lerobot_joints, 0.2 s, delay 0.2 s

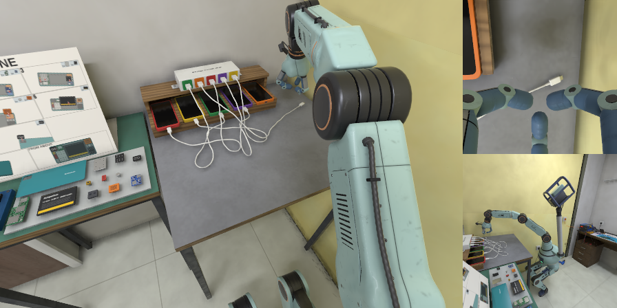R joints 23 33 45 -7 71 98, 643 -296 90, 21 -30 -93, -49 -86 17, 17, tips 0 -17 133, 14 8 132, -14 8 133. Torso joints 23. Base. Head -22 47. Camera 96 179 466, 63 -26 -73, -38 -92 0
{"j1.pos": 22.8, "j2.pos": 33.3, "j3.pos": 45.0, "j4.pos": -6.9, "j5.pos": 70.9, "j6.pos": 97.7, "grip.pos": 12, "thumb_x.pos": 0.0, "thumb_y.pos": -16.7, "thumb_z.pos": 132.9, "index_x.pos": 14.0, "index_y.pos": 8.4, "index_z.pos": 132.4, "middle_x.pos": -14.1, "middle_y.pos": 7.9, "middle_z.pos": 132.7, "t1.pos": 22.6, "forward.pos": 0.0, "left.pos": 0.0, "turn_left.pos": 0.0, "pan.pos": -22.4, "tilt.pos": 46.8}

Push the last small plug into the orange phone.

{"j1.pos": 24.6, "j2.pos": 36.8, "j3.pos": 44.1, "j4.pos": -9.1, "j5.pos": 69.6, "j6.pos": 102.4, "grip.pos": 12, "thumb_x.pos": 0.0, "thumb_y.pos": -16.9, "thumb_z.pos": 133.0, "index_x.pos": 14.1, "index_y.pos": 8.5, "index_z.pos": 132.4, "middle_x.pos": -14.1, "middle_y.pos": 8.4, "middle_z.pos": 132.1, "t1.pos": 22.6, "forward.pos": 0.0, "left.pos": 0.0, "turn_left.pos": 0.0, "pan.pos": -22.4, "tilt.pos": 46.8}
